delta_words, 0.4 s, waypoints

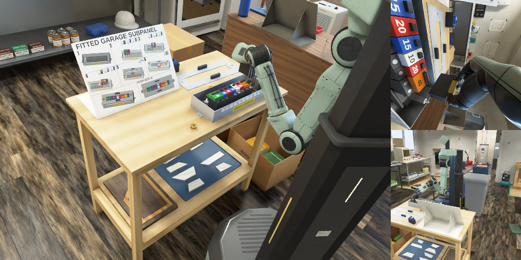R 309 635 1259, 53 55 64, -76 -2 65, 23, tips 20 26 148, 21 83 150, 8 54 76, -13 52 67. Base. Camera 797, 7 64 76, 99 -10 0

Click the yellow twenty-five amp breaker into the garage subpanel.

R right 22 down 10 near 17 tipnear 1 cw 8 tipright 1 close 15t502522495i502480494m500500501r500500500 B500500500
